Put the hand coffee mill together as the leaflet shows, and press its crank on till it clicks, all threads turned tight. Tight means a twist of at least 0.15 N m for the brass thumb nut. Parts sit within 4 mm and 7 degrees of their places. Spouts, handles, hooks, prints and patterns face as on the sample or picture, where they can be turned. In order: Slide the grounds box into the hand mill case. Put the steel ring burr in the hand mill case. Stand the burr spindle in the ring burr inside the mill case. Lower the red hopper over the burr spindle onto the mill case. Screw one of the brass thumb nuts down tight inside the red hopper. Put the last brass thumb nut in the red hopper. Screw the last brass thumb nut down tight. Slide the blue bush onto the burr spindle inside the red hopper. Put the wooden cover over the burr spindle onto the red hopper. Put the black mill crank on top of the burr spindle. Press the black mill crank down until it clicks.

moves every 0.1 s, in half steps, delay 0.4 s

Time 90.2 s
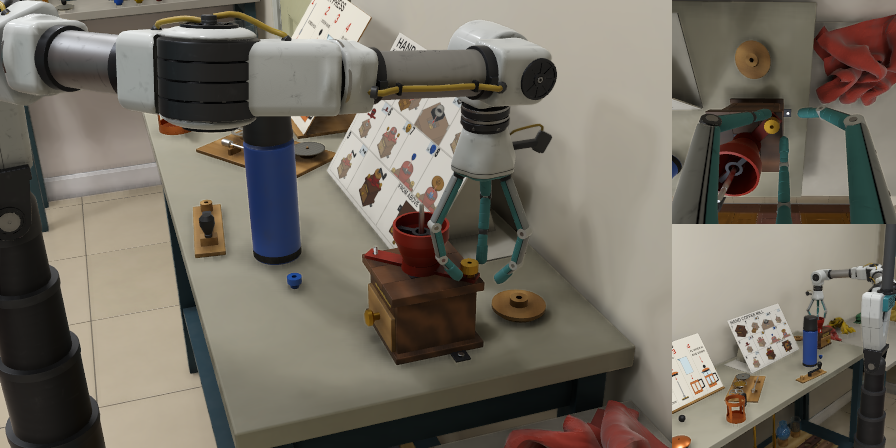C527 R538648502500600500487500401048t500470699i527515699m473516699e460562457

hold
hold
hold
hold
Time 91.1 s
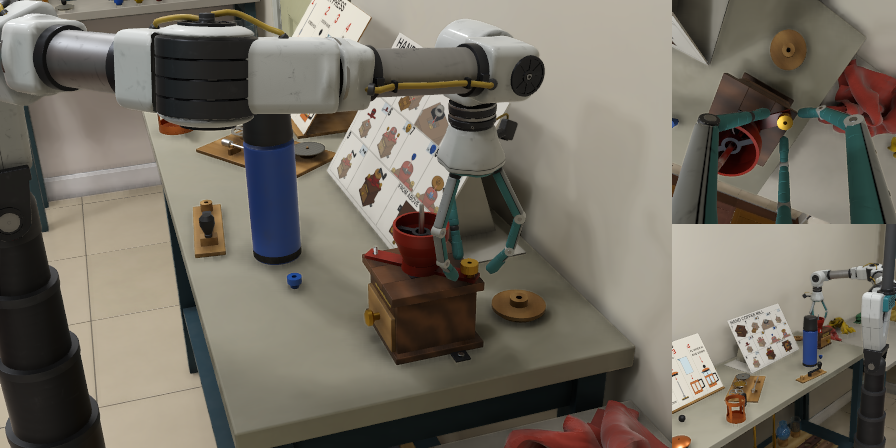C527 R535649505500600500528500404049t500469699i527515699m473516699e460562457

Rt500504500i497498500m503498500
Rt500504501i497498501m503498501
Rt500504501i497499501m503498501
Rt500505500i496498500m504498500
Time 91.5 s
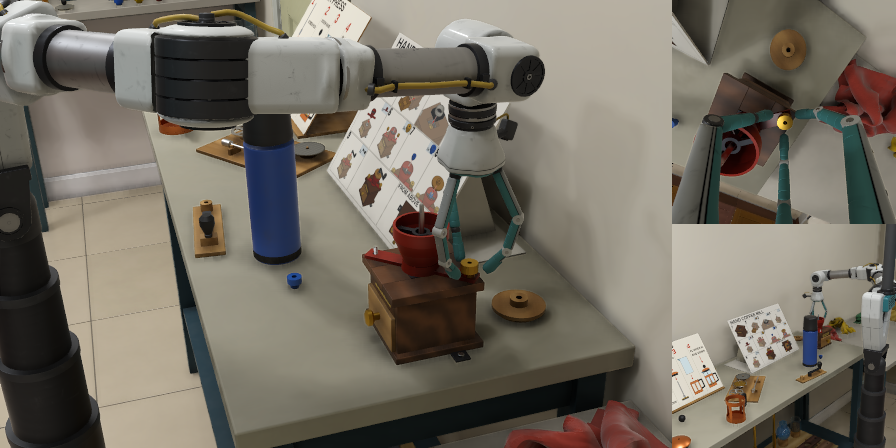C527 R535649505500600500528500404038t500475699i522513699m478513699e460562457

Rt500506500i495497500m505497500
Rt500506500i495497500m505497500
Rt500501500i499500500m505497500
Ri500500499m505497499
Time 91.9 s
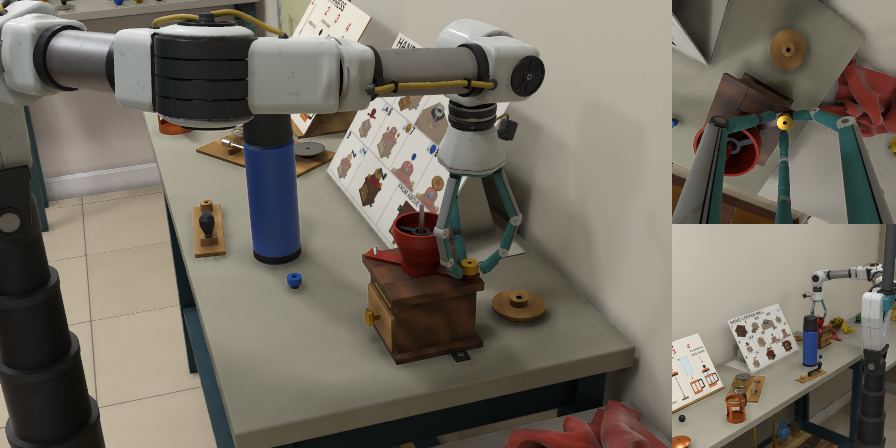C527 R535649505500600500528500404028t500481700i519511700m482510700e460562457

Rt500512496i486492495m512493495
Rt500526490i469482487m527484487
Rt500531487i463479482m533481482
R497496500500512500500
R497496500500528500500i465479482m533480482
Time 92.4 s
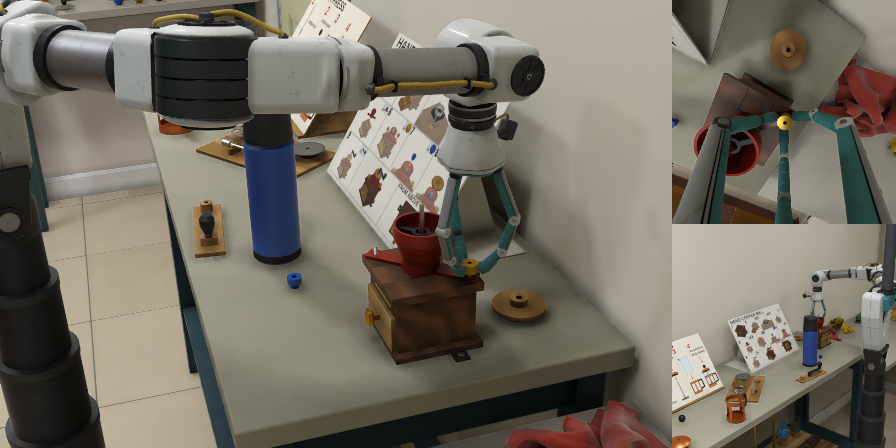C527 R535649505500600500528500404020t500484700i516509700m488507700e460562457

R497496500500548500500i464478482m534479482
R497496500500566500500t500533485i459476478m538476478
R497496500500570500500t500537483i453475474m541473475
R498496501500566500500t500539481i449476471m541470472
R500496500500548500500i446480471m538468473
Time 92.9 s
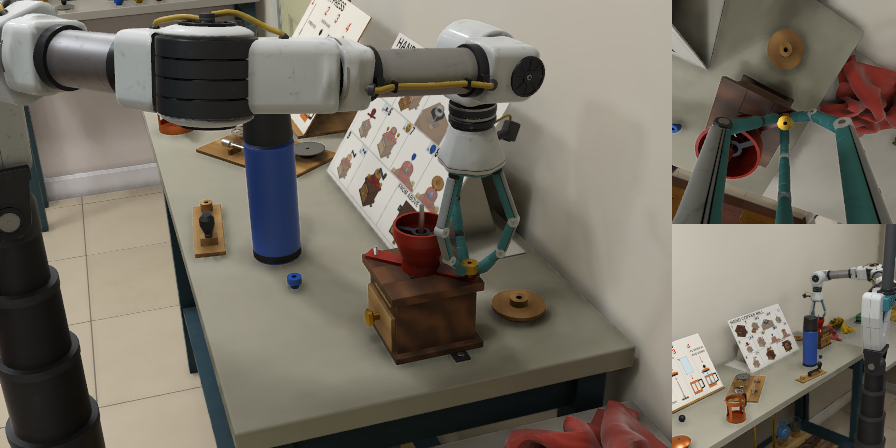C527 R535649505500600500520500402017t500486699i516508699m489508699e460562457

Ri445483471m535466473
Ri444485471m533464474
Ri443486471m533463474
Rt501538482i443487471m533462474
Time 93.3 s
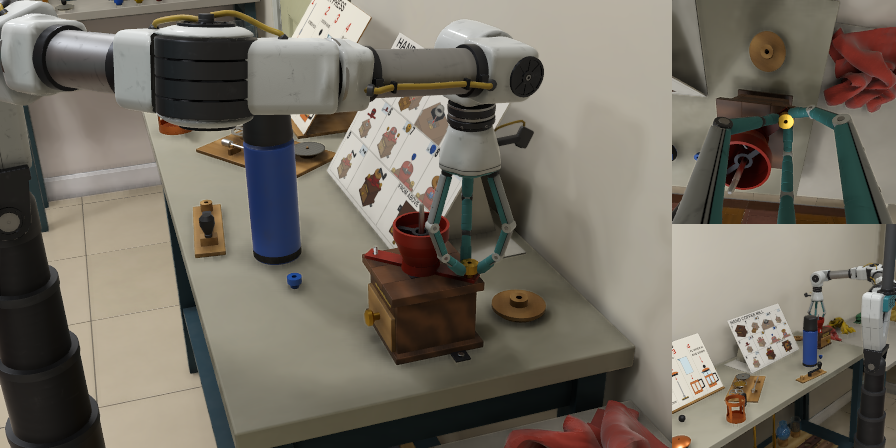C527 R534649505500600500485500401017t500487698i520502699m495511698e460563457

R500494497499502498500t501538482i442487471m533461474
hold
Rt501538482i442487470m533461473
hold
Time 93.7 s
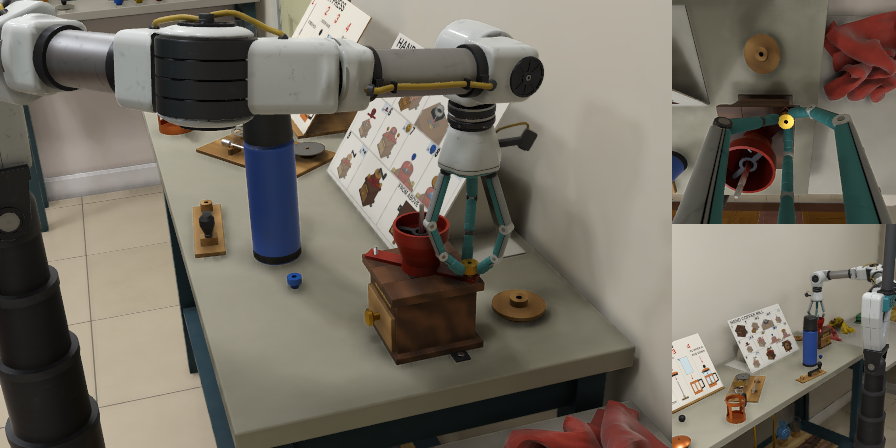C527 R534649506500600500477500403017t500487698i519503699m494511698e460563457

Rt501526490i462486483m527476484
R499494498t500506498i491496497m507494497
Rt500499500i501499500m501501500
R499492498i502500500m500502500
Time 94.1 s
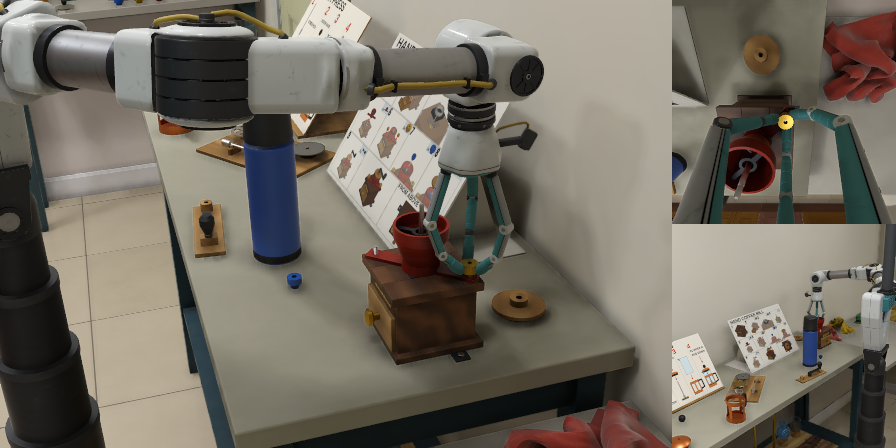C527 R535649506500600500477500403017t500487698i517506699m491509699e460563457

R500486500t500500499i502501500m500502500
R500470500t500499500i502501500m499501500
R497446502500502500500t500495500i504504500m491503500
R492414510500506500500t500492500i503505500m487503500e500474503
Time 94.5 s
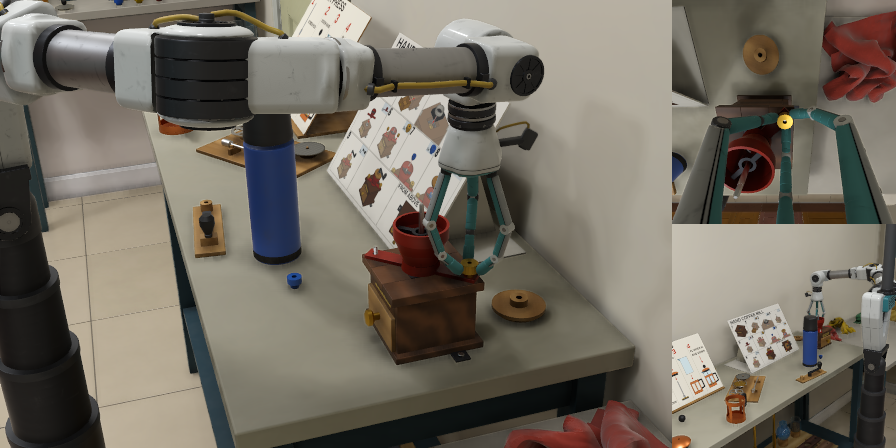C527 R535649505500600500477500403022t500483699i520505700m490511699e460563457

R487390524500516500500t500494500i500505500m491501500e499464506
R477384550500532497500e504460512
R467398579499550496500e511464522
R457432606499568496500m500499500e516470530
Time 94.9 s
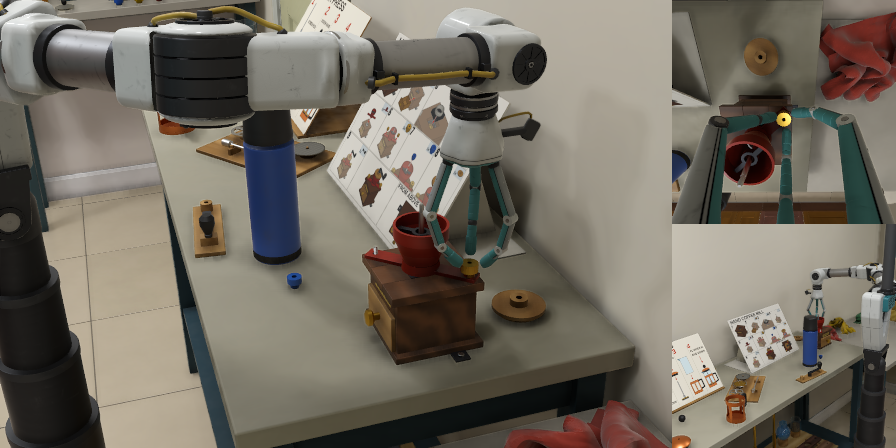C527 R535644505500600500476500403030t500479699i523508700m485513699e460562457

R452466624501580494500e521474537
R449498633501588494500
R449516636503590493500
R449528636504592495500
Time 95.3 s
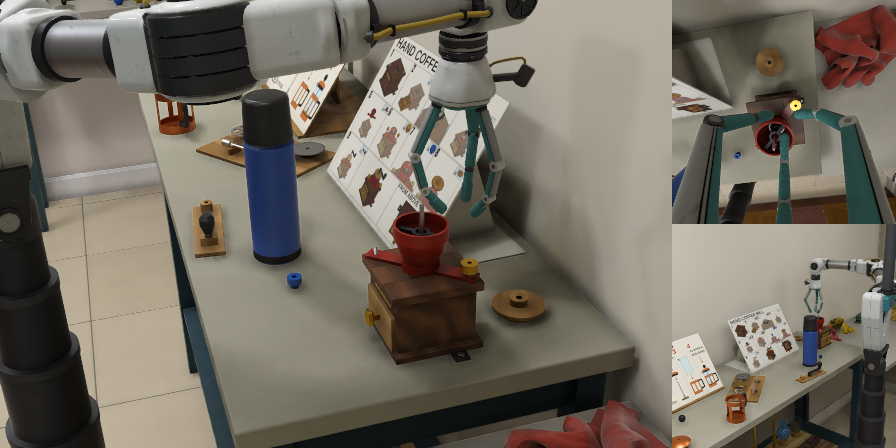C527 R532627513502600500458501409038t500475699i522512700m478513699e460556458

R448530634505592494500
R448532634507592493500
R446532636507590493500e534490576
R448530634507590493500e534486586
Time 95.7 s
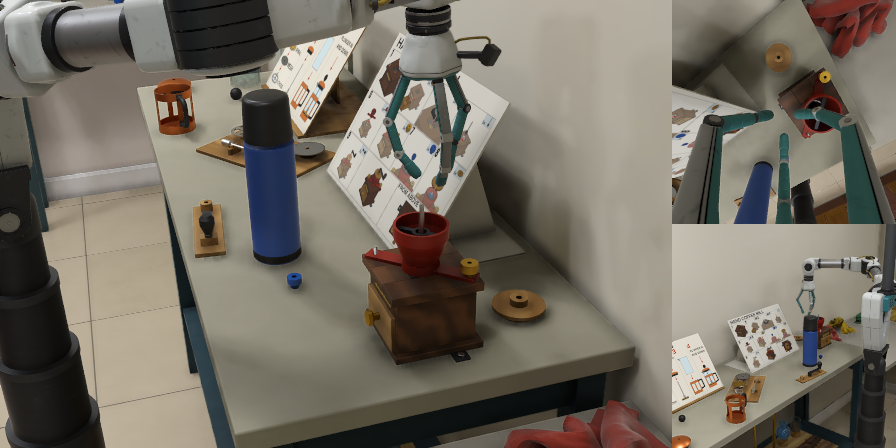C527 R525626534505600499421503439038t500475699i522512700m478513699e464552465

R448532634508590494500e532486595
R449532636510590493500
R448532634510590493500
R448530634511590492500
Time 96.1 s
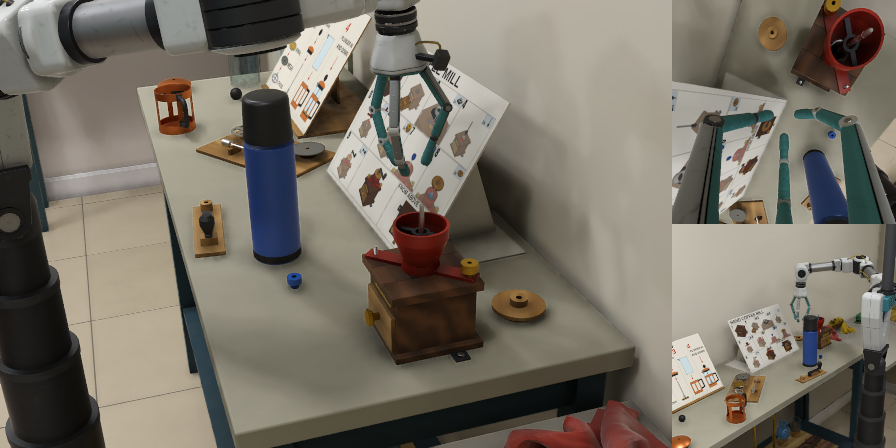C527 R516632559509600498401508491038t500475699i522512700m478513699e472549481

R451528625510584493500
R459522602508570494500
R470516575507550495500
R481508543505530497500
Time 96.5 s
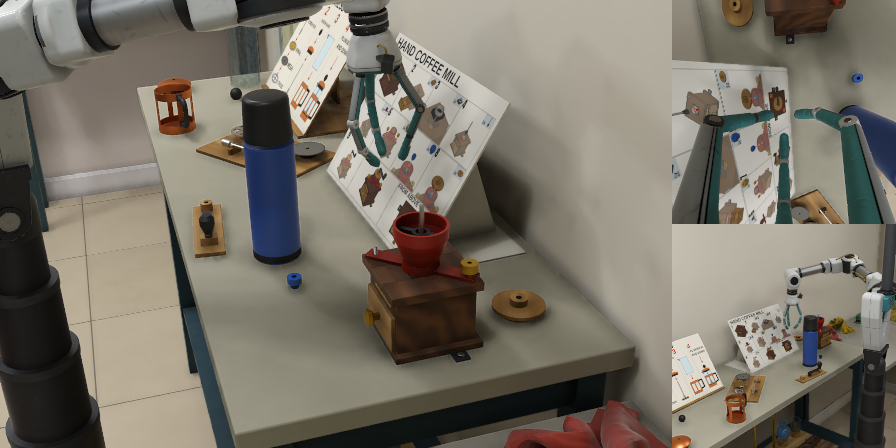C527 R510637578511599498407511534038t500475699i522512700m478513699e475547494

hold
hold
hold
hold
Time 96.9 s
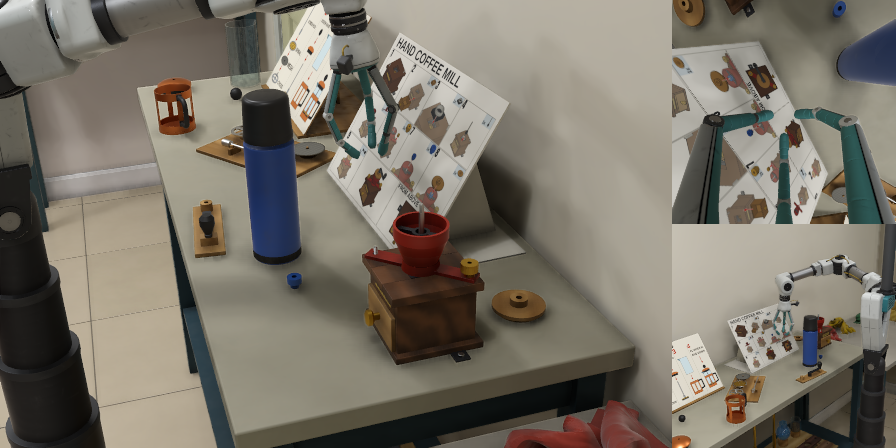C527 R504641595514599497427512567038t500475699i522512700m478513699e478548511

hold
B501503500
B502511500
B504521500
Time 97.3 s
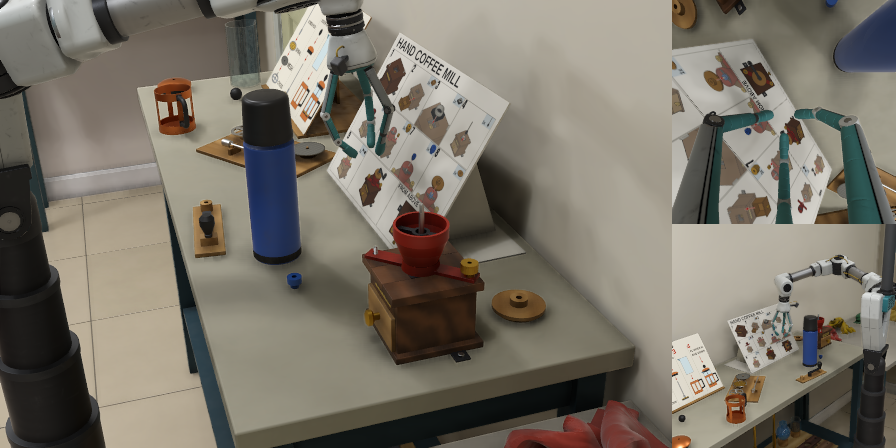C527 R504642595514599498429512569038t500475699i522512700m478513699e478548512

B506532500
B508542500
B510550499
B511557499
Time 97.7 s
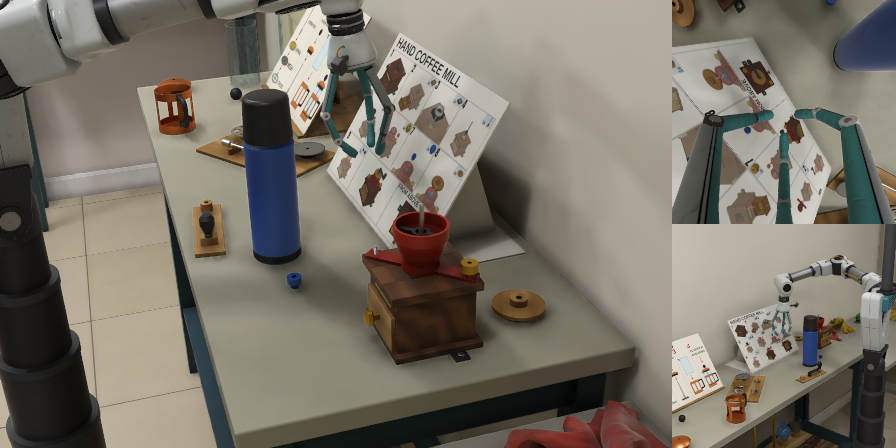C527 R503642596514599498428511569038t500475699i522512700m478513699e478548513

B513561500
B513565500
B514567500
B514569500
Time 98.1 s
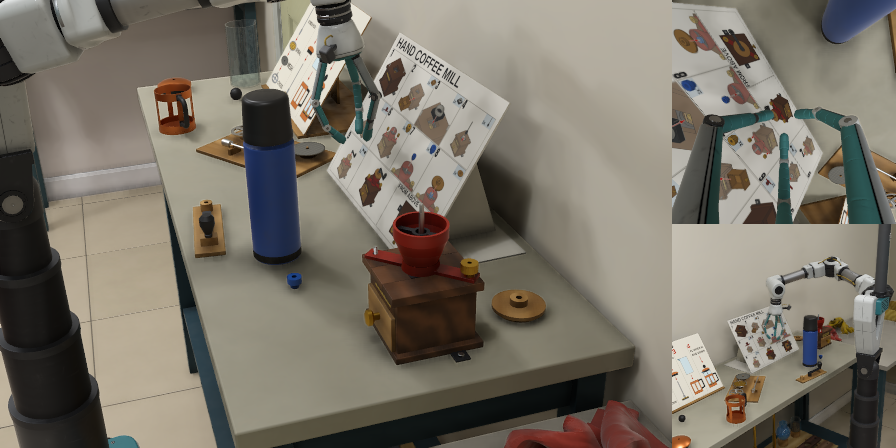C527 R498642615514599498428511569038t500475699i522512700m478513699e473547531

B514569500
B513567499
B512563499
B511557500
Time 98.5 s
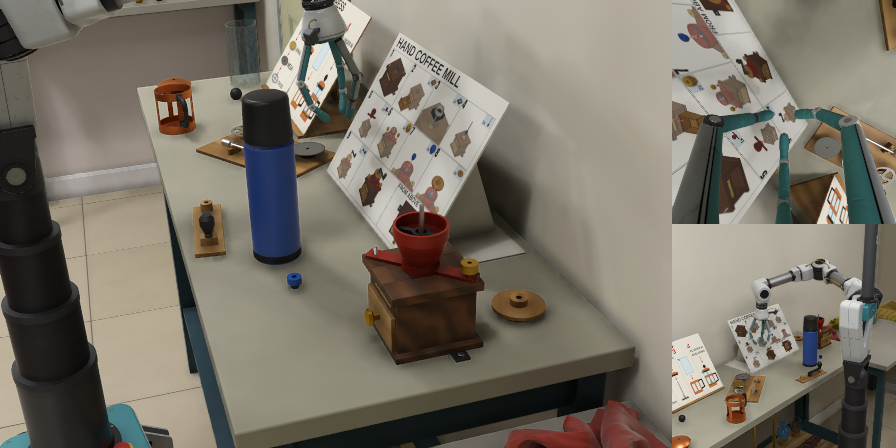C527 R490642646514599498429512569038t500475699i522512700m478513699e464547564

B510551500
B509543500
B507534500
B505524500
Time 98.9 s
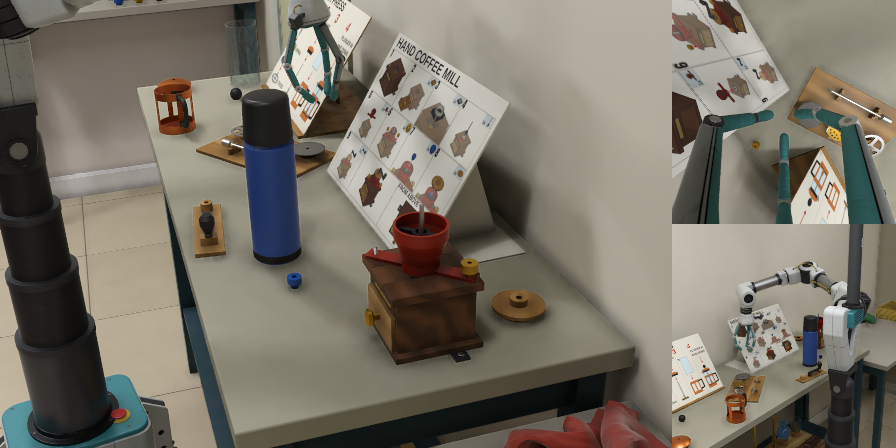C527 R483642670514599498429512569038t500475699i522512700m478513699e458548583

B503514500
hold
hold
hold
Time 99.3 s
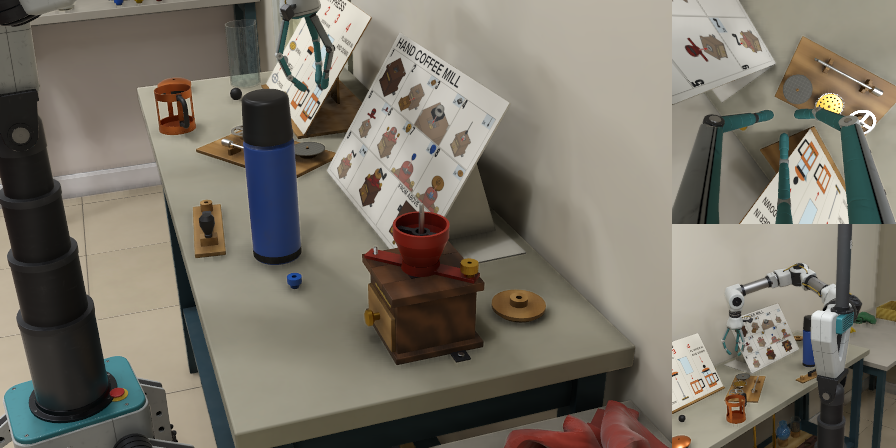C527 R478642687514599497429512569038t500475699i522512700m478513699e453548603

hold
hold
hold
R509508509 B500500500
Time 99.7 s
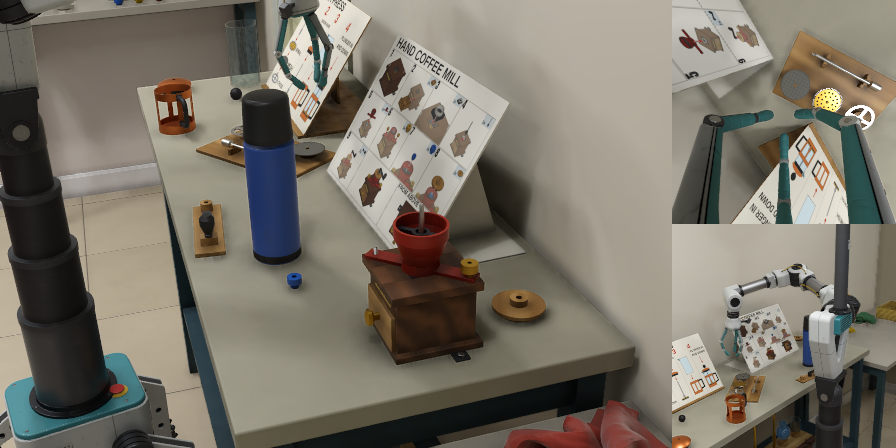C527 R478642688514599498429512569038t500475699i522512700m478513699e452548604

R527520510499500498500
R554540514
R571554518500500497500
R584564522499500496500
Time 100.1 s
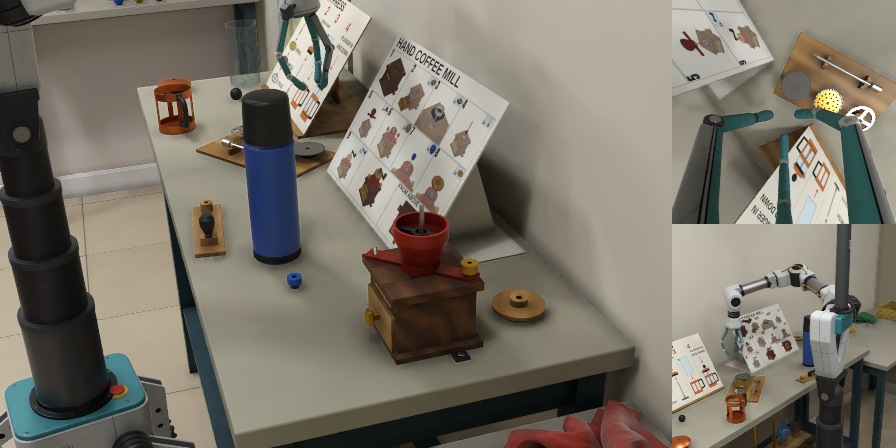C527 R478642687514599498429511569038t500475699i522512700m478513699e453548604

R589566523
R588564521499498496500
R587562522
R583556520501500494500
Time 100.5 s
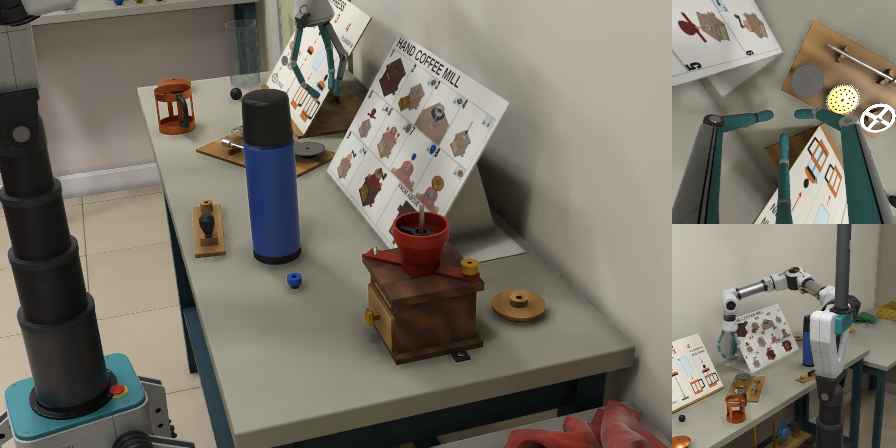C527 R487648690514599497429512569038t500475699i522512700m478513699e453552608

R578548516
R571540514
R565532513
R556526510
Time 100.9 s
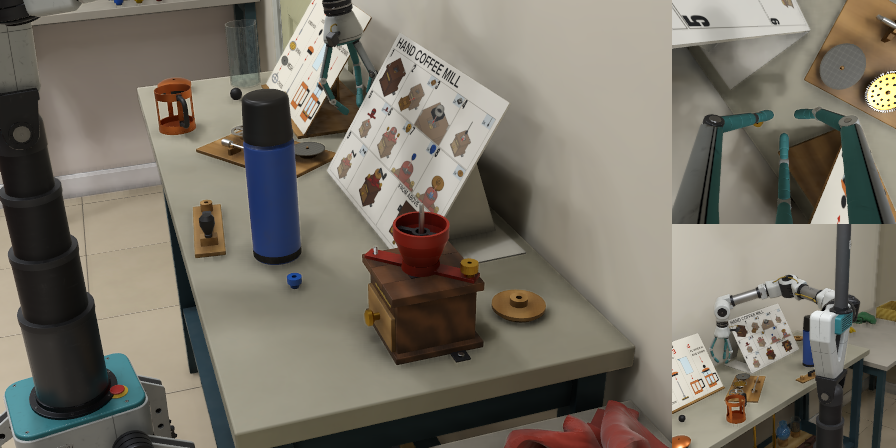C527 R502659693515599497428513569038t500475699i522512700m478513699e455561616

R547520508
R529510504
hold
R501498502
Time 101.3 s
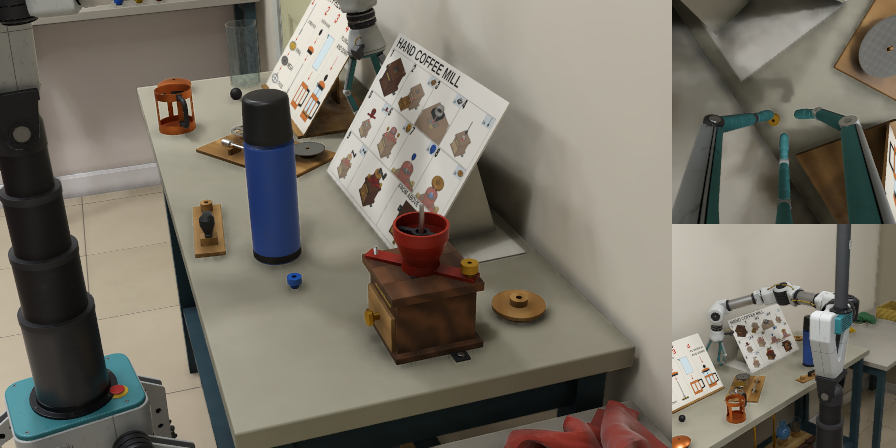C527 R514666695516599497429514569038t500475699i522512700m478513699e454569625

hold
hold
hold
R499510506499498498500
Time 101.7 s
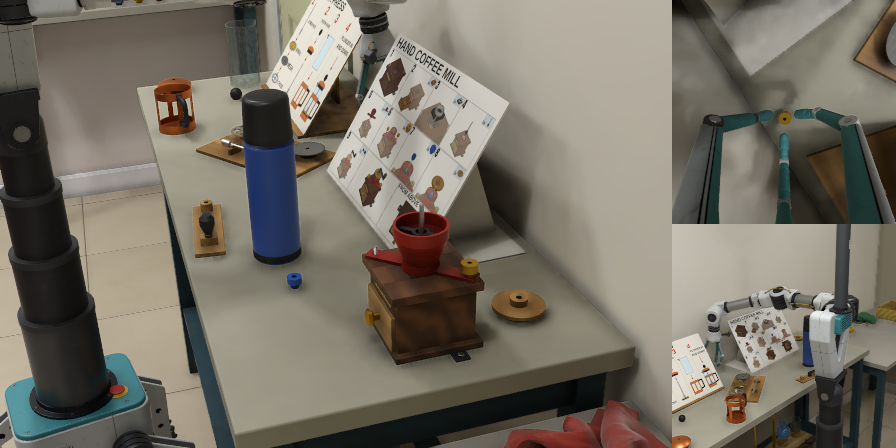C527 R520668696517599497429514569038t500475699i522512700m478513699e453573630

R501524509
R501536509
R502540506
R500532503
R498524501
hold
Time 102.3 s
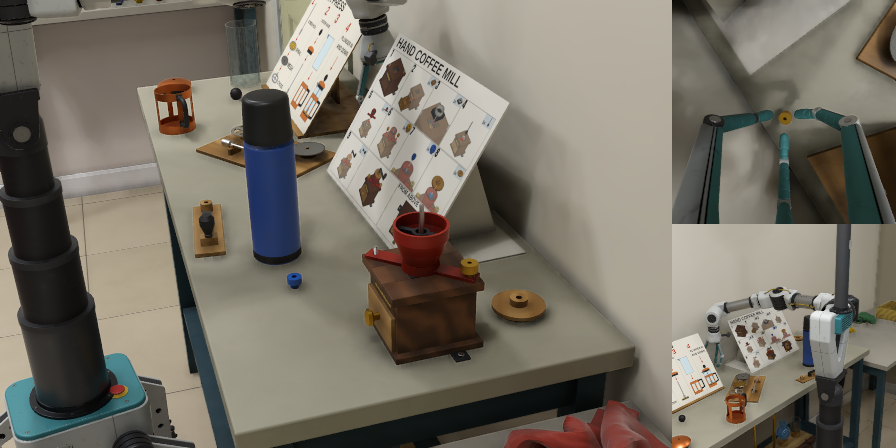C527 R520670697518598497429515568038t500475699i522512700m478513699e452574632

R496504501
R496500501
hold
hold
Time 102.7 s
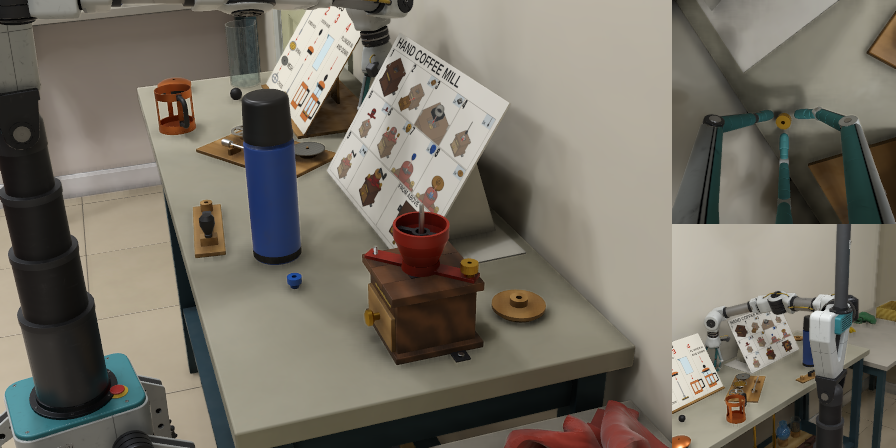C527 R521676697518598497428515568038t500475699i522512700m478513699e451579634

hold
Rt500505500i494498500m505497500
Rt500510500i490495500m509495500
Rt500503500i495498499m504497499
Rt500509498i488493496m512493496
Rt500504499i494496498m506497498
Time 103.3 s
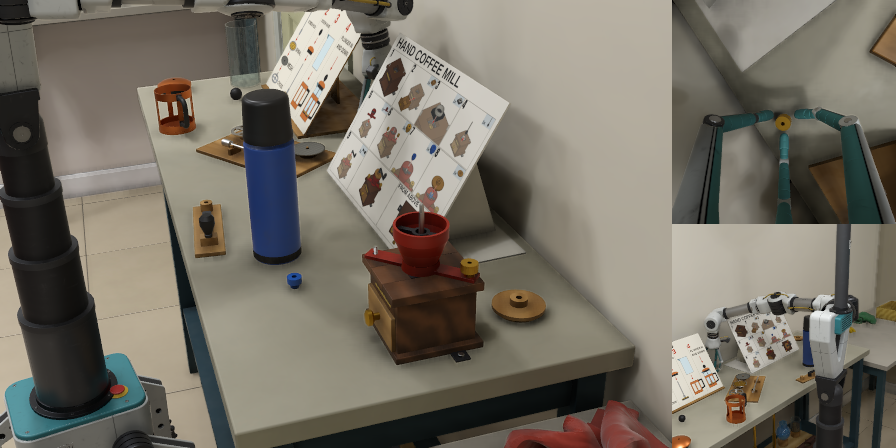C527 R521677697518598497429515568038t500475699i522512700m478513699e451579634

Rt500511497i486492496m514492496
Rt500517494i478487491m522488491
Rt500518493i476486489m523487490
R494488499m523487490
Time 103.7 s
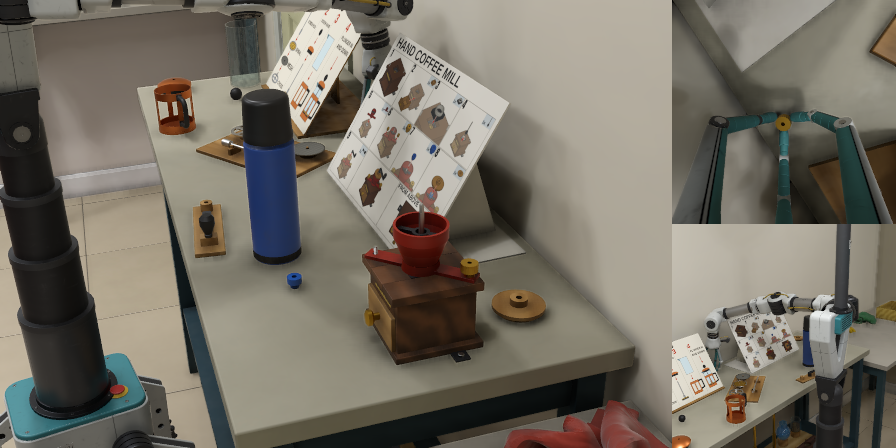C527 R521677698518598497429515568022t500482699i514508699m485508699e451579634

R492474499t500516495
R480452497m524486490
R465430492
R443416489
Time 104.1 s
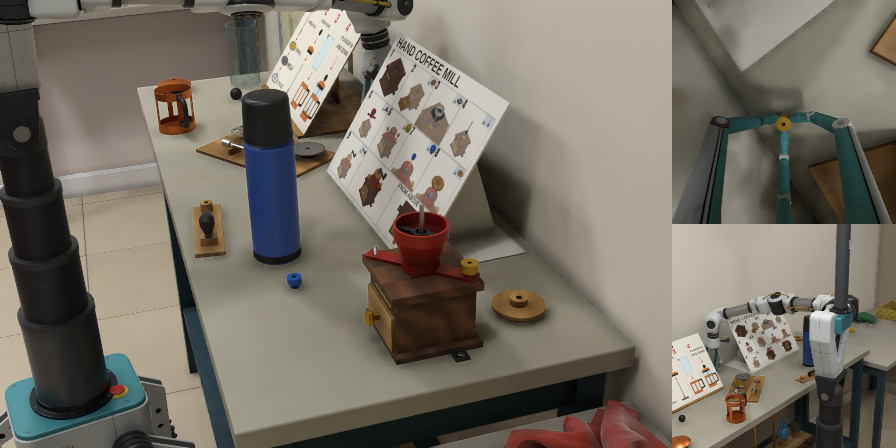C527 R521677698518598497428515568018t500485698i513508699m486508699e451579634

R423414481
R408418477e509422425
R398424474e503426424
R393430473e499434430
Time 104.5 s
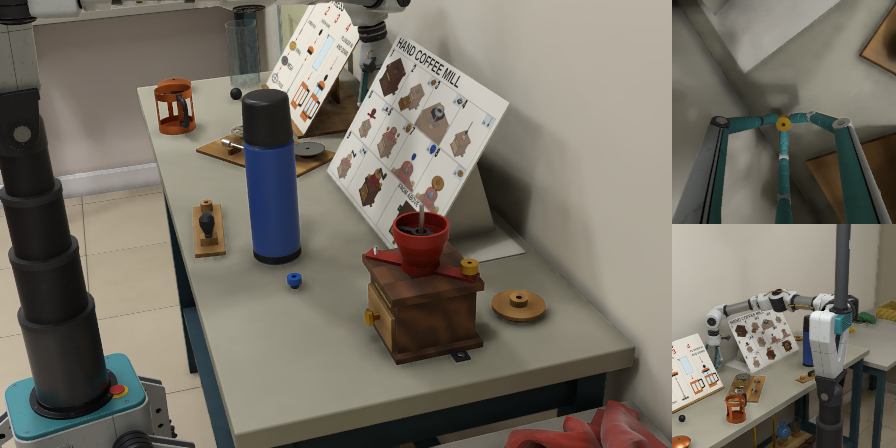C527 R519671697518598497429515568018t500484698i512508699m486508699e453575631

R389432470500500503500e497440436
R389434470m524488490
R390434472
R402442476
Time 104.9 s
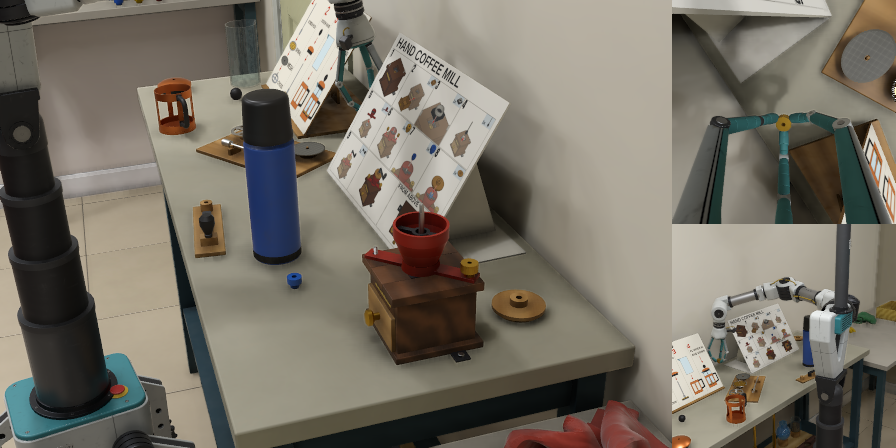C527 R504657693519598498429515568018t500484698i513508699m486508699e454559616

R421452482
R448468488
R471482493
hold
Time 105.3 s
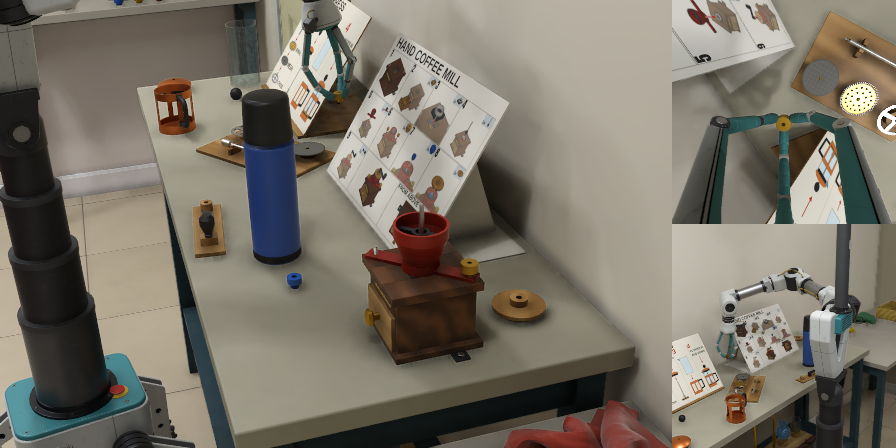C527 R487647688518598498428515568018t500484698i513508699m487508699e453549606

hold
hold
hold
B500498500
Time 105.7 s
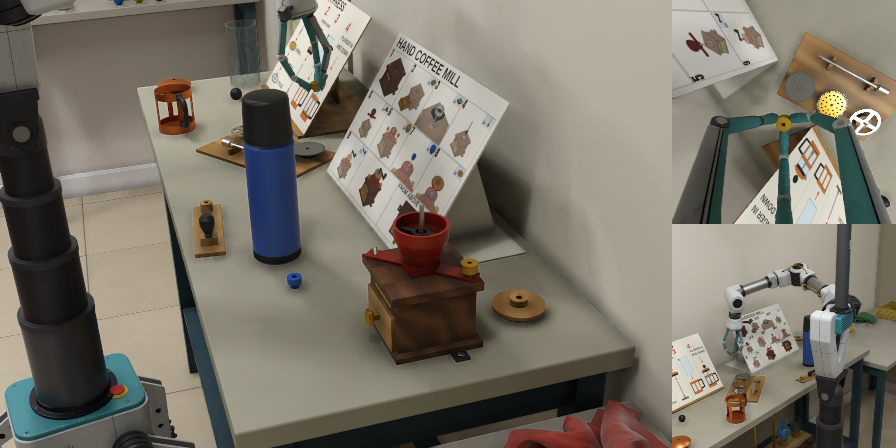C527 R478642686518598498428515568018t500484698i513508699m487508699e452547603

B498491500
B496481500
B494470500
B493460500
B491451500
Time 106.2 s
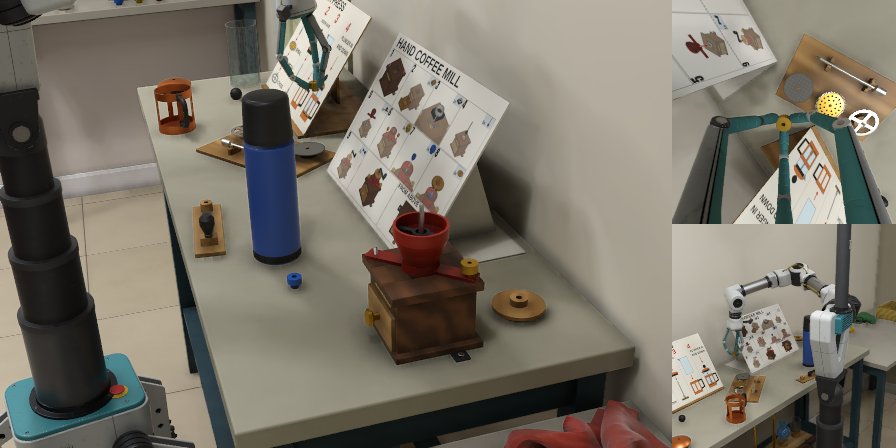C527 R478642686517598497428515568018t500484698i513508699m487508699e453547602

B490445500
B489440500
B488436501
B487433501
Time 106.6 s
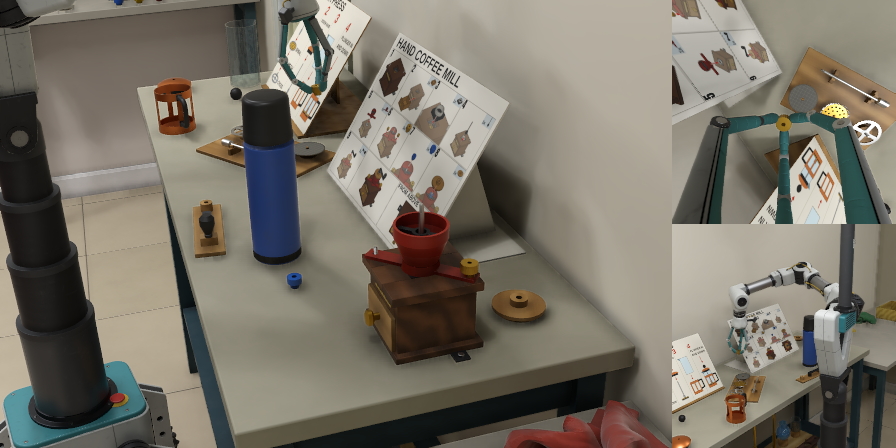C527 R481642674518598497428515568018t500484698i513508699m487508699e457547586

B487432500
B487432500
B487434500
B488438500
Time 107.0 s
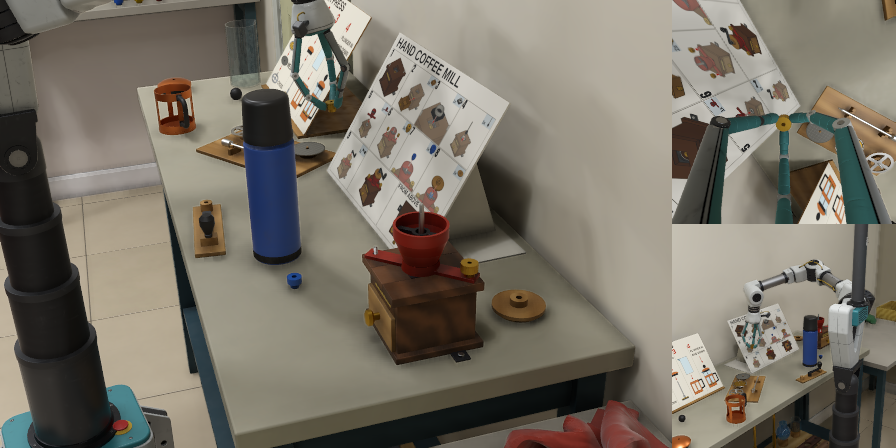C527 R488642651517598497428515568018t500484698i513508699m487508699e462547567

B489443500
B490449500
B492457500
B494466500
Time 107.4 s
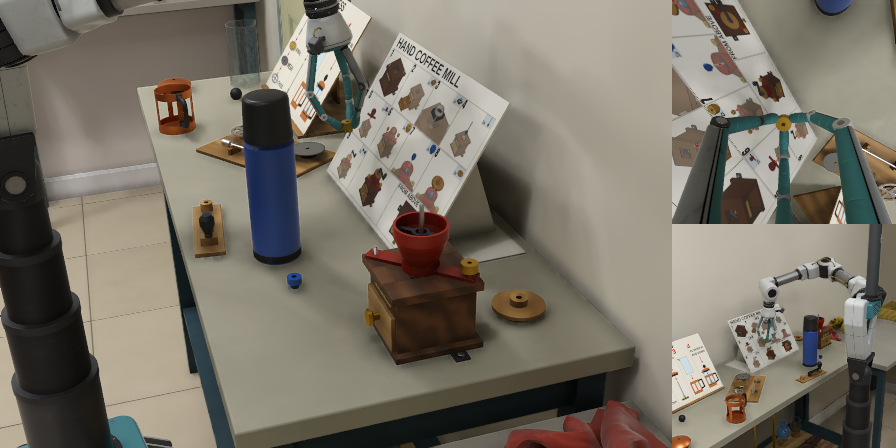C527 R496642623517598498428514568018t500484698i513508699m487508699e470547540

Rt500515495m525487489 B496476500
B497486500
R493496507
hold
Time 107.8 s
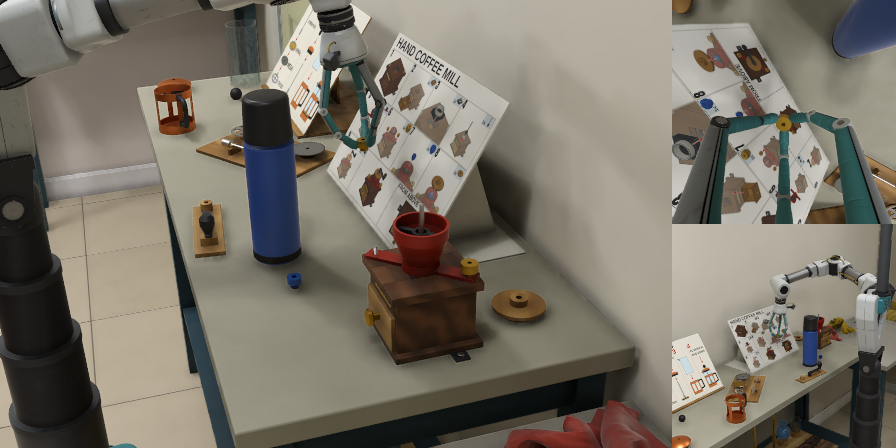C527 R502642601517598498428514568018t500484698i513508699m487508699e476547520

hold
hold
hold
hold
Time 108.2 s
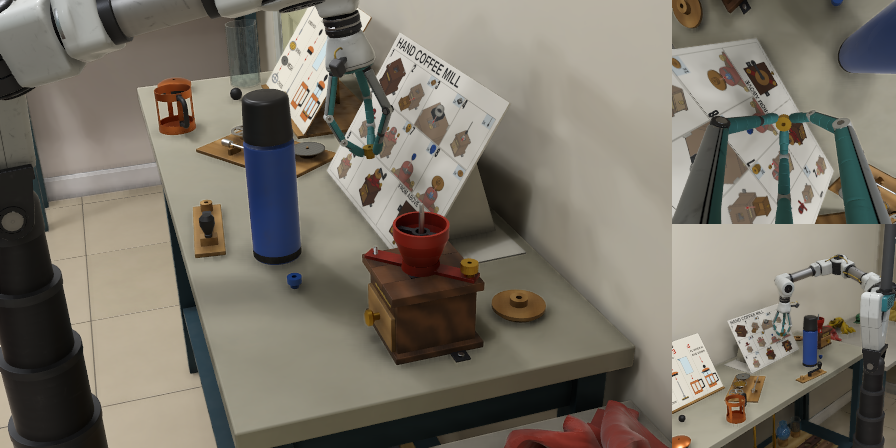C527 R504642595517598498428514568018t500484698i513508699m487508699e478547514

hold
R499498498
hold
hold
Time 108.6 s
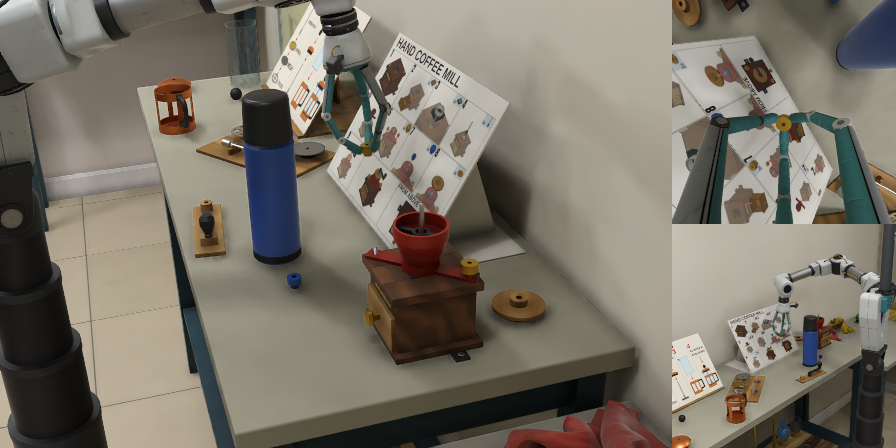C527 R503642596518598497428515568018t500484698i513508699m487508699e478547513

R496496483500504500500
R497496461500510500500
R499492425500516500500
R498492396503524500500
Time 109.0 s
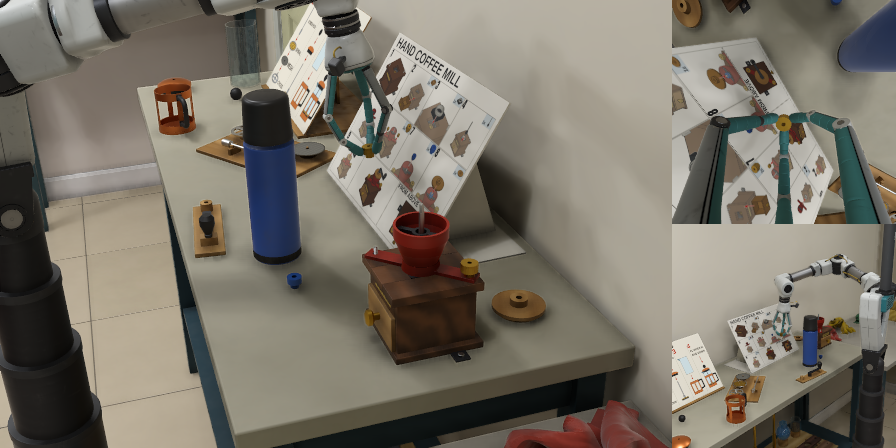C527 R504642595517598497428514568018t500484698i513508699m487508699e478547512

R499490376503528500500
R497490367503530500500
R498490365501532502500e464504376
R498490365500532500500
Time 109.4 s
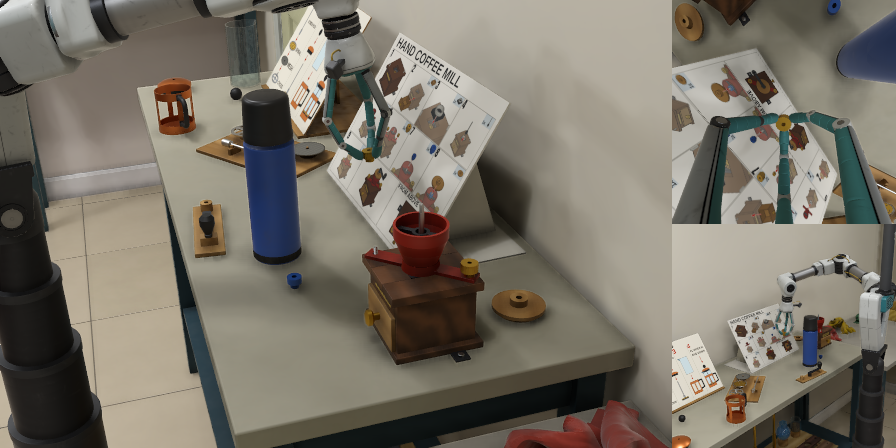C527 R504641586517598496433514573018t500484698i513508699m487508699e477547504

R498490365500532500500
R498490365500532500500
R497490363500532500500
R498490365500532500500t500515496i476487489
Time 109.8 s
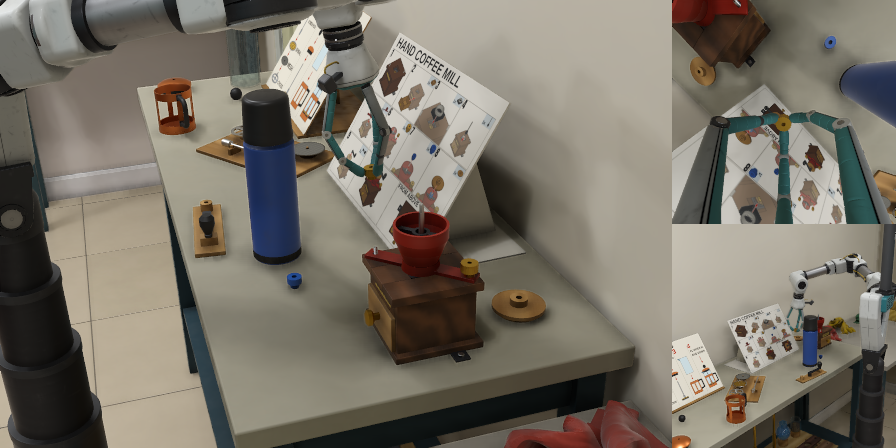C527 R504640567516599496445513583018t500484698i513508699m487508699e474547488

R499496369500530500500e434534395
R497504380500528500500e436536408
R497522412500520500500e452532436
R495532447
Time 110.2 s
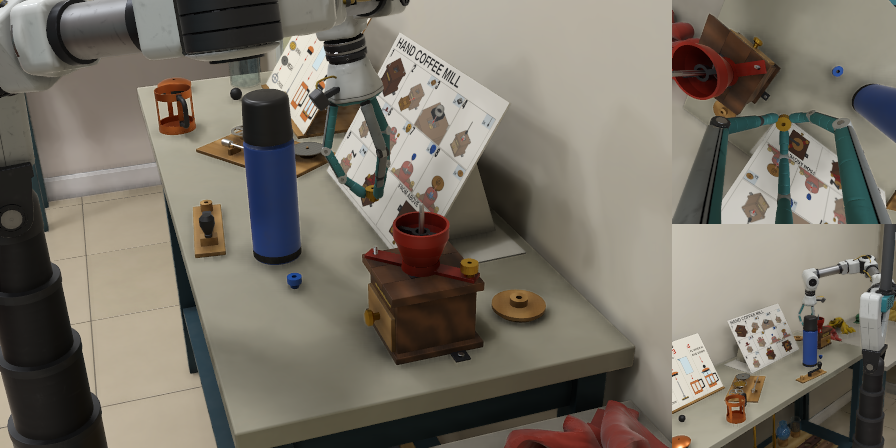C527 R504639544515599494461512591018t500484698i513508699m487508699e465550469

R497528478498506501500
hold
hold
hold
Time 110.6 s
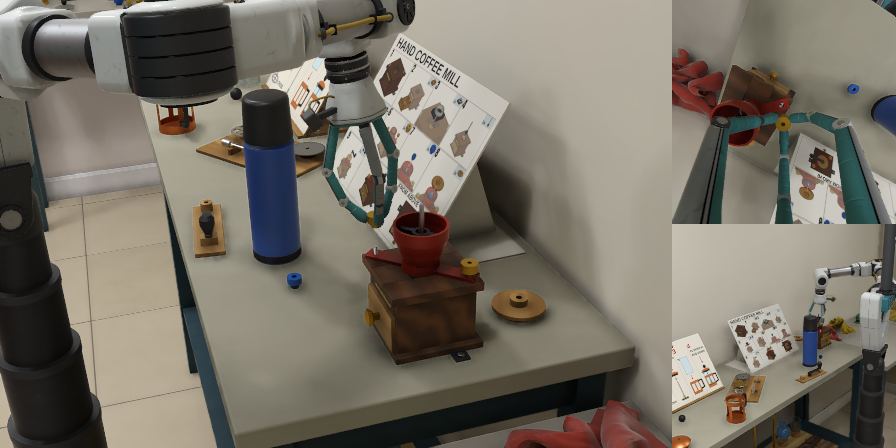C527 R504641526514599492474511596018t500484699i513508699m487508699e455555454

hold
hold
hold
hold
R497500495499494498500
